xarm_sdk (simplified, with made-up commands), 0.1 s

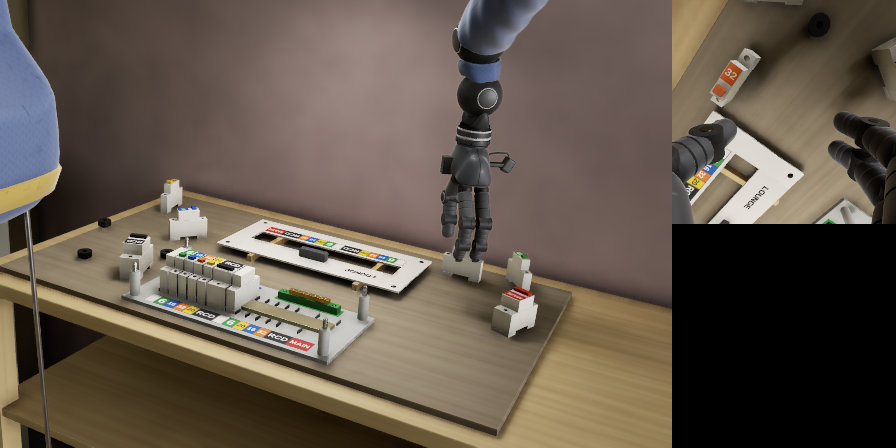R 798 -525 117, -1 1 -100, -85 -52 0, 90, tips 0 -57 177, 15 56 178, -15 55 178. Base. Camera -532 -772 598, 89 32 -33, 37 -93 8
arm.set_servo_cartesian([798.2, -524.7, 116.6, 179.8, 0.7, -58.8])
arm.set_gripper_position(501)
arm.move_thumb(0.0, -56.6, 176.7)
arm.move_index(15.2, 56.1, 178.1)
arm.move_middle(-15.2, 55.4, 177.9)
base.move(0.0, 0.0, 0.0)

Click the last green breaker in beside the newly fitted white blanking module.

arm.set_servo_cartesian([834.7, -566.0, 115.8, 180.1, 0.2, -55.3])
arm.set_gripper_position(499)
arm.move_thumb(0.0, -56.1, 177.0)
arm.move_index(15.2, 55.7, 178.1)
arm.move_middle(-15.2, 55.0, 177.6)
base.move(0.0, 0.1, 0.0)
